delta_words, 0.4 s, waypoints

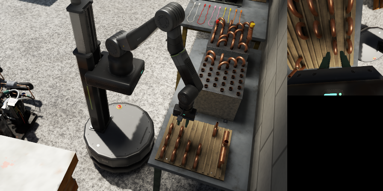R 208 1161 874, 0 100 0, -94 0 34, 30. Base. Camera 1254, 0 73 68, 100 0 0

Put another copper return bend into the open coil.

R down 53 away 1 tipaway 0 B500500500
